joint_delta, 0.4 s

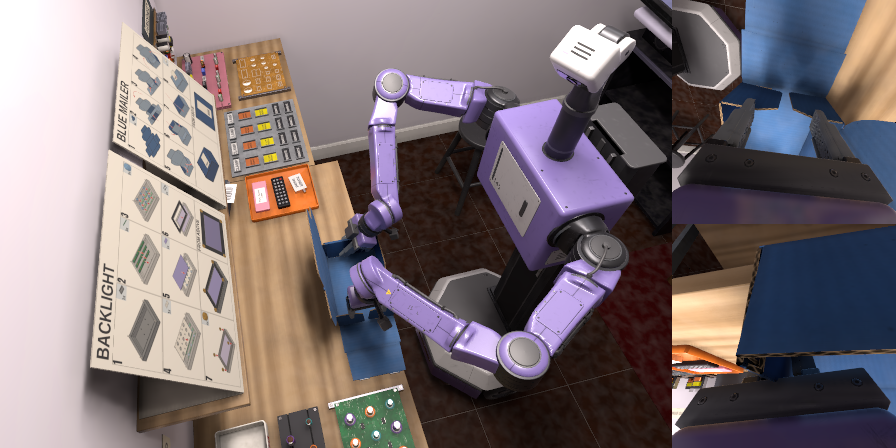R joints 103 27 57 109 -104 -77 117, 540 -100 26, 55 -11 -83, 3 99 -11, 21. L joints 89 38 87 93 -58 -98 -8, 531 127 83, 0 -11 -99, 100 -3 1, 74. Torso joints 721. Base. Camera 661 615 1184, -8 -57 -82, -97 23 -6

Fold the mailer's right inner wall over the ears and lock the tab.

R501488491495497482522490 L495495498493497503496501 T498 B500500500
